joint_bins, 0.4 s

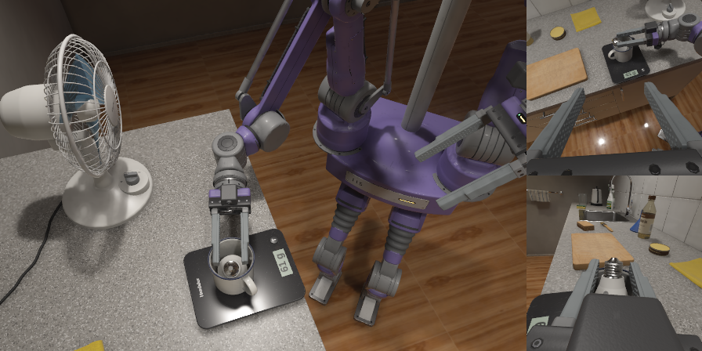R joints 22 11 138 91 52 -95, 512 -202 115, 86 50 -10, 50 -87 0, 40. L joints 8 -22 65 48 65 99, 363 66 337, 42 -61 -68, -85 -53 -5, 80. Torso joints 283. Camera 803 18 797, -56 -29 -78, -46 89 -1

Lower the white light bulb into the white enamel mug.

129 124 125 128 129 128 127 128 128 128 128 128 128 255 128
